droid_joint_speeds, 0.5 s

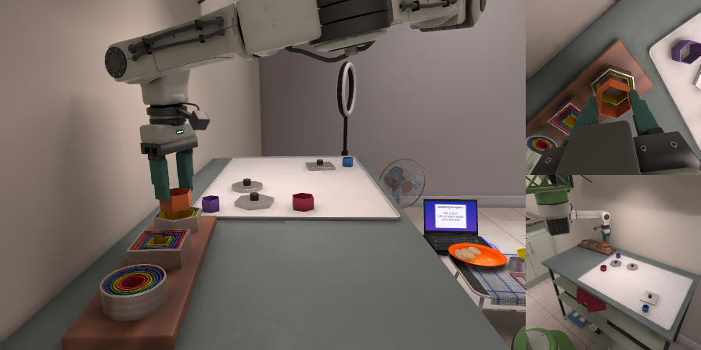R joints -70 82 97 81 -83 -82 1, 802 237 100, 0 0 -100, -23 -97 0, 52. Torso joints 432. Base. Camera 446 818 289, 29 -92 -25, -96 -29 -3

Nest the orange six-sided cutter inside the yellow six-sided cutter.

[0.00, -0.04, 0.02, -0.02, 0.04, 0.03, 0.00, 0.49, 0.000, 0.000, 0.000, 0.000]
